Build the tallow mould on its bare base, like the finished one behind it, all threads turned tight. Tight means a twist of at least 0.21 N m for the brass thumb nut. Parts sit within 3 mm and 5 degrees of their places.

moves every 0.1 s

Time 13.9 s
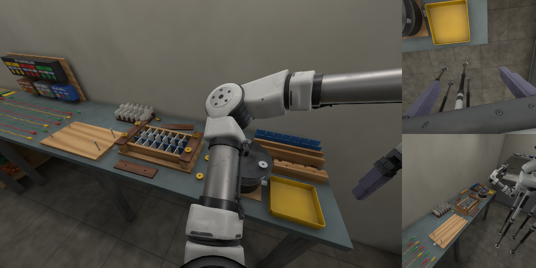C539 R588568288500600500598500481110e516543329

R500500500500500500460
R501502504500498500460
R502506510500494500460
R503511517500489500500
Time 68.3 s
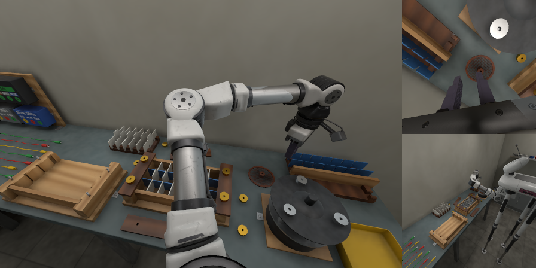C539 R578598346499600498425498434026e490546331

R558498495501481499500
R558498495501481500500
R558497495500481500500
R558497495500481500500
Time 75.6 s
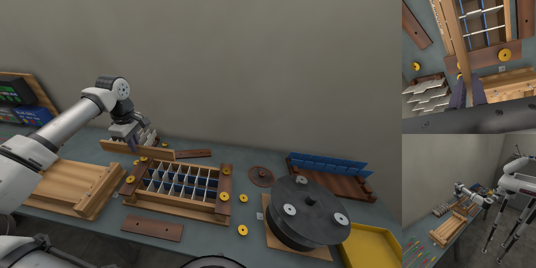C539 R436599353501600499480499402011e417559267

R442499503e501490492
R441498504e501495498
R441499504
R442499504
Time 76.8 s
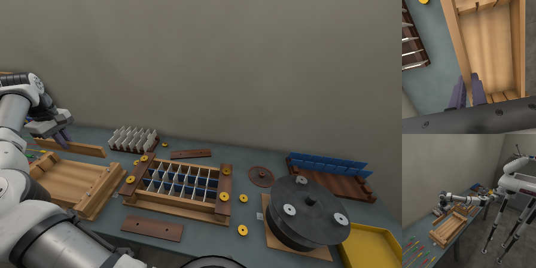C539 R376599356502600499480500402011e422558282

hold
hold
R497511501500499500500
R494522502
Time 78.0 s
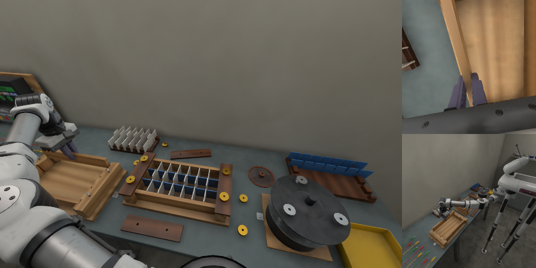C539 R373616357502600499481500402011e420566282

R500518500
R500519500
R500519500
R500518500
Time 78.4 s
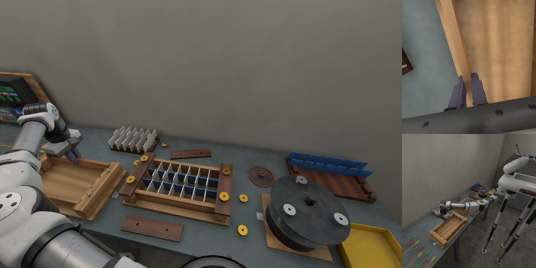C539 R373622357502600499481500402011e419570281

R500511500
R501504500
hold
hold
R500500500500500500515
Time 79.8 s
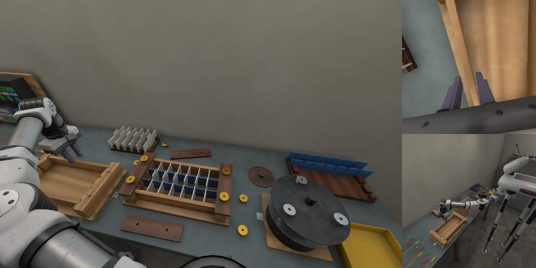C539 R373616357501600499481500402021e420568281

R521463500
R538474499
R550487498
R556495498500500499500
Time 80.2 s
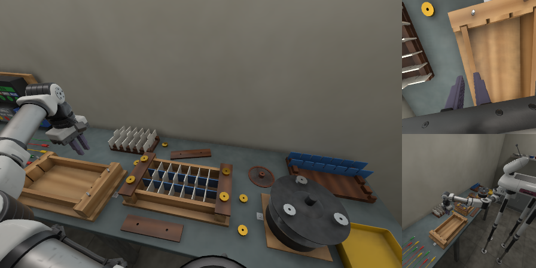C539 R389606356501600500481500402018e418561274

R558499499
R558499499e497500487
R558499498
R558500498
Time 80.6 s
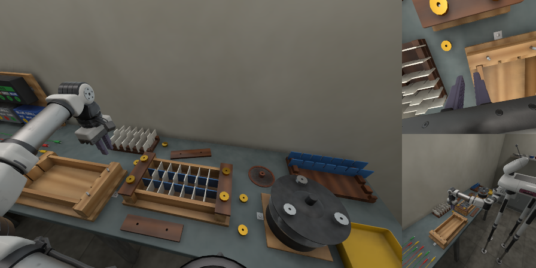C539 R413605356501600500481500402018e417560267

R558499499
R558499499
R558499499
R558499499499501499500
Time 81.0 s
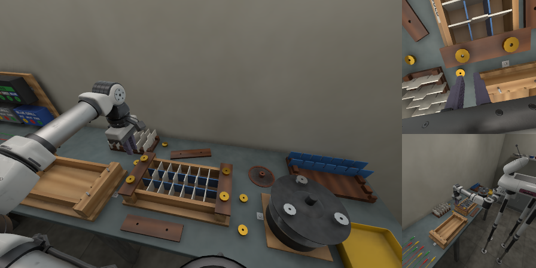C539 R437604355501600500481500402018e418557268

R558499499
R558498498
R557498498e507494518
R557498498500500500500e508495521
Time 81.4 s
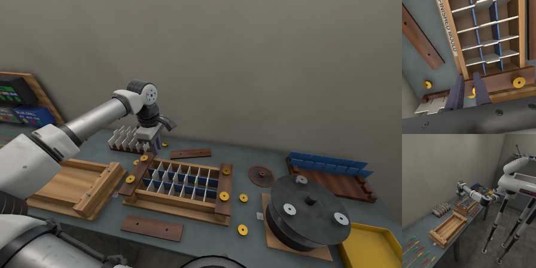C539 R461603355501600499480499402018e420554274

R557498499
R557498499
R556498499
R556498498
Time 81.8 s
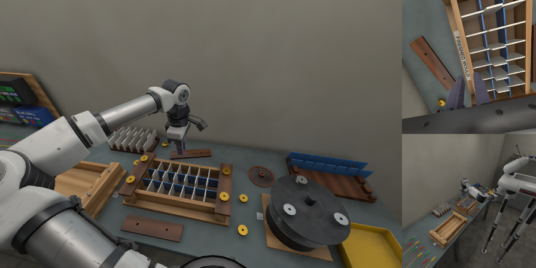C539 R481602354500600499480499402018e425551284

R557498498
R557498499
R557498499e525494533
R557498499e527498535
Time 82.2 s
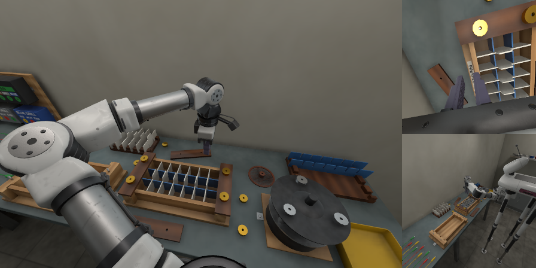C539 R508601354500600499480499402018e435547298

R557498499e528508538
R556498499e532508538
R556499498500501500500e536502534
R557498498
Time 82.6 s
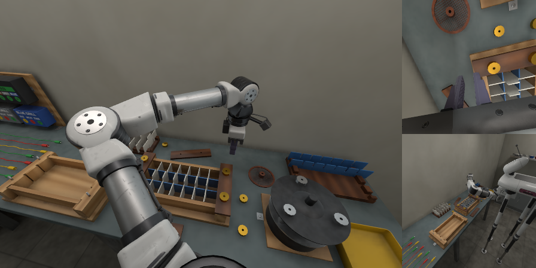C539 R532601353500600499480499402018e449548313

R557498498
R557497499
R556497499
R557497499
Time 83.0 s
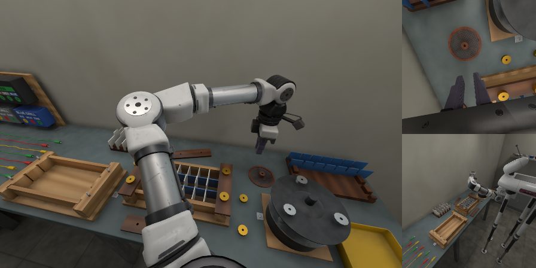C539 R555600352500600498480498402018e468545323

R557498499
R557498499e551502516
R556498499
R557497499
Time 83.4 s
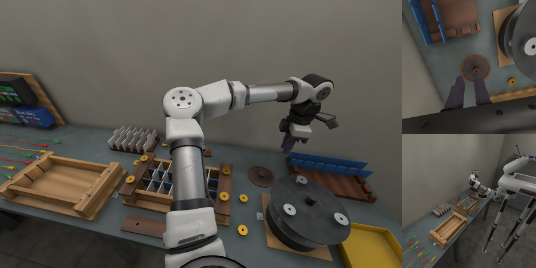C539 R579599352500600498480498402018e489545330

R557497499
R557497498
R556497499
R556497499
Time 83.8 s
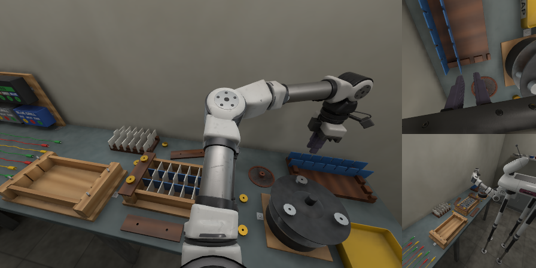C539 R603598351499600498480498402018e513546331

R557497499
R556497499501501500500
R554497499
R549498499501500499500
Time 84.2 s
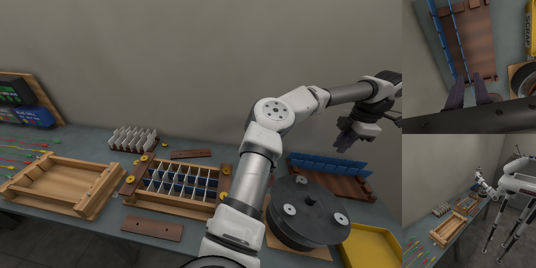C539 R626597351499600498479498402018e538549325

R538498500
R526499501
R513499501
R505500501
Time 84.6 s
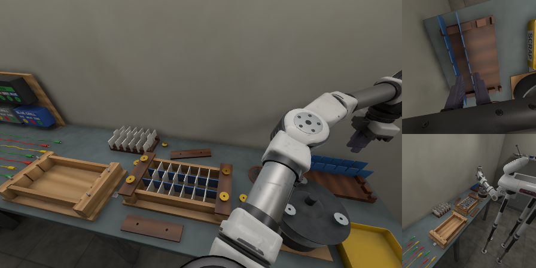C539 R635597350499600498479498402018e553552318

hold
R500500500
R500501500
R497510501
R493522502
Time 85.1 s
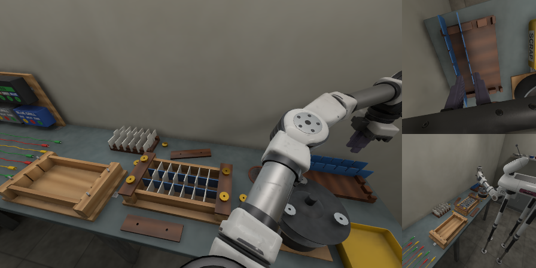C539 R635598351499600499479498402018e552553319

R489534503
R489540503
R492538502
R496533501
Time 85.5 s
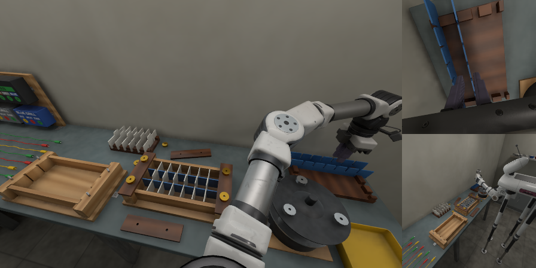C539 R631613352500600499479498402018e545558324

R498526500
R499522500
R500518500
R500516500
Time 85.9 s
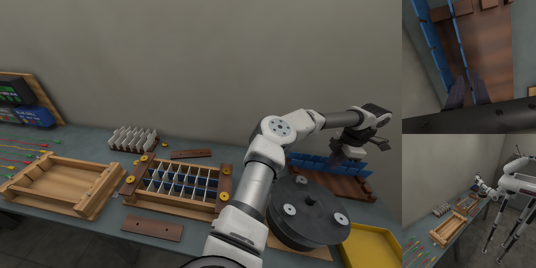C539 R630623352500600499479498402018e544562326

R500510500
hold
hold
hold
R500500500
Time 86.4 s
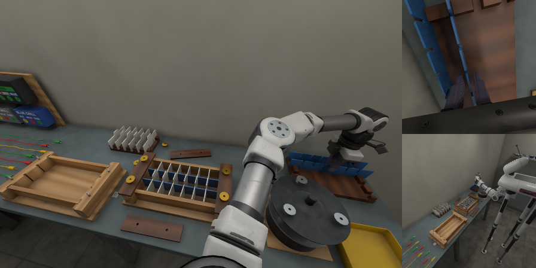C539 R630625352500600499479498402018e544563326

R500494500
R500484500
R501471500
R501461499
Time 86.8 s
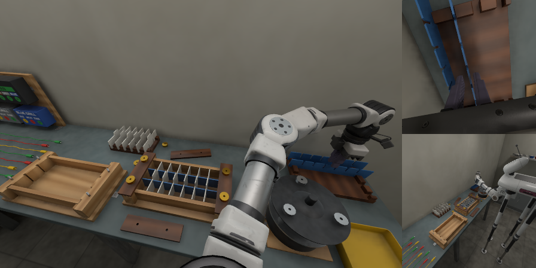C539 R631617352500600499479499402018e544561326

R504455497
R510454494
R514460492
R513471492
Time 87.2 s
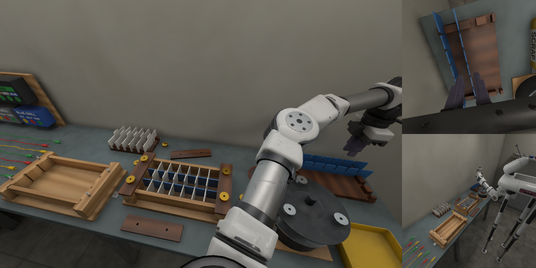C539 R635600349500600498479498402018e550553320

R509483495
hold
R501499500
hold
hold
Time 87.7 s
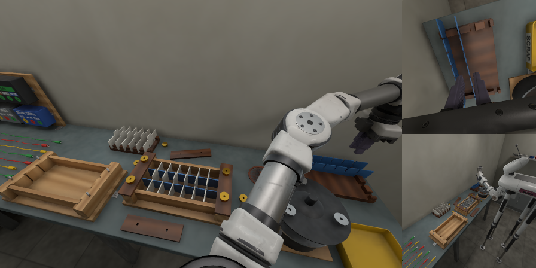C539 R636597348499600498479498402018e553552317

B503498500
B512490499
B524481499
B530476498
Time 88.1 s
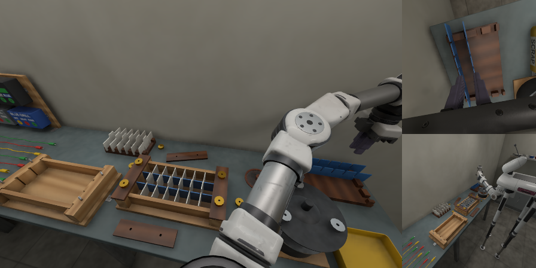C539 R636597349500600499479499402018e552552316

B528478498
B517487499
hold
hold
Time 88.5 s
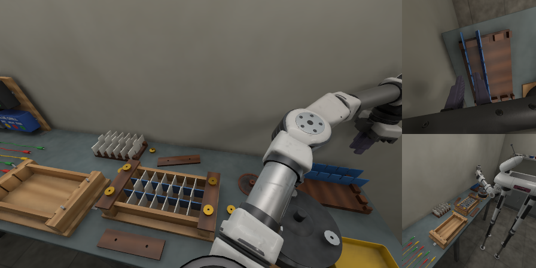C539 R636597348499600498479498402018e554552317

hold
hold
hold
hold
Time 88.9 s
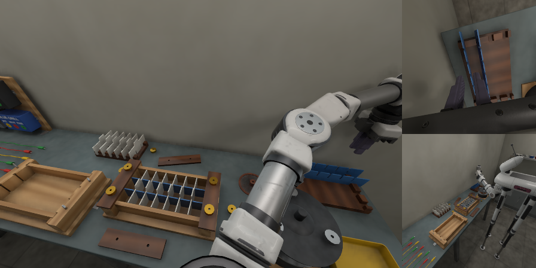C539 R636597348499600498479498402018e553552317

R499501500
R497511501
R493522503
R489533505
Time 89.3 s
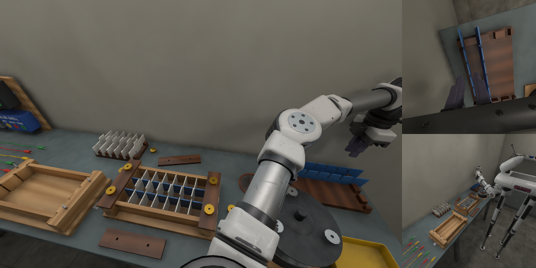C539 R634603349499600499479499402018e551553320

R488539506
R491539504
R496533502
R499526501
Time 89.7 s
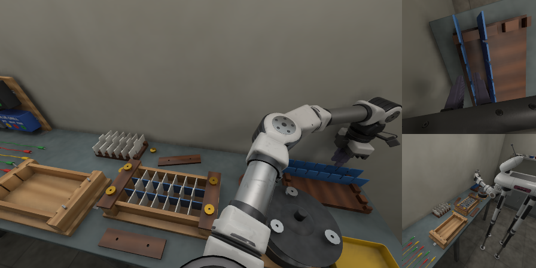C539 R631618350500600499479499402018e545559325

R500522500
R500519500
R500516500
R500510500
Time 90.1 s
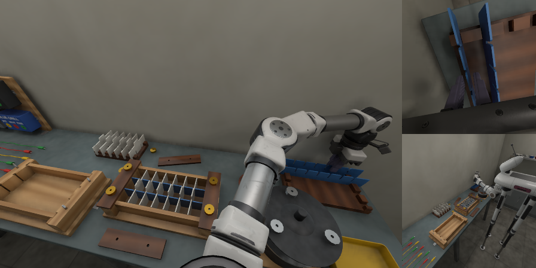C539 R631625350499600498479498402018e545563326

hold
hold
hold
R500500500500500500482
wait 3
